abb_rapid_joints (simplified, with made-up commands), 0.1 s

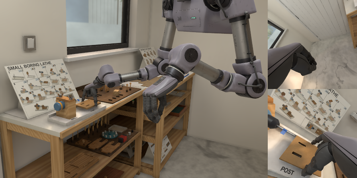R joints -1 6 81 -29 -58 65, 455 -391 51, 5 -1 -100, 61 -79 4, 59, tips 16 -4 125, 25 95 127, 5 45 63, -12 42 56, -28 40 51. L joints -20 10 135 0 -80 0, 345 322 213, -3 16 -99, -100 5 4, 0, tips 14 -41 123, 21 -51 125, 5 -50 125, -11 -51 122, -29 -52 109. Torso joints 787. Base. Camera 645 990 493, -31 -92 -25, -95 31 4
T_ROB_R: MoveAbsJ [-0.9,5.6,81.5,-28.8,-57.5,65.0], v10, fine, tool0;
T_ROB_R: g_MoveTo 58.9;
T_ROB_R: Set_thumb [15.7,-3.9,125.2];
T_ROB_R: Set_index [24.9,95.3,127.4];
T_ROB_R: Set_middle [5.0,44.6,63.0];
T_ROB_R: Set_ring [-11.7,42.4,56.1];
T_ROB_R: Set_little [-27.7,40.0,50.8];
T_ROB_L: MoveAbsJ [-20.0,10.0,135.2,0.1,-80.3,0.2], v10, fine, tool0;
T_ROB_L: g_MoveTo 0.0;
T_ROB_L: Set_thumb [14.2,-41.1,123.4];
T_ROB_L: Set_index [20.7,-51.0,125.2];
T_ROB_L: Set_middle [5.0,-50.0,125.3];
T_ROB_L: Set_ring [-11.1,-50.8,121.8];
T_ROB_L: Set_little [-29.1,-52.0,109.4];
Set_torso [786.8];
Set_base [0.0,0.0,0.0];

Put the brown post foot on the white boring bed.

T_ROB_R: MoveAbsJ [-1.2,5.5,81.5,-29.3,-57.0,65.5], v20, fine, tool0;
T_ROB_R: g_MoveTo 43.8;
T_ROB_R: Set_thumb [16.7,14.1,127.2];
T_ROB_R: Set_index [22.9,78.3,129.4];
T_ROB_R: Set_middle [5.0,44.6,62.9];
T_ROB_R: Set_ring [-11.6,42.4,56.0];
T_ROB_R: Set_little [-27.5,40.0,50.7];
T_ROB_L: g_MoveTo 0.3;
T_ROB_L: Set_thumb [15.1,-43.9,122.5];
T_ROB_L: Set_index [20.7,-49.6,124.5];
T_ROB_L: Set_middle [5.0,-49.4,125.0];
T_ROB_L: Set_ring [-11.4,-50.7,121.8];
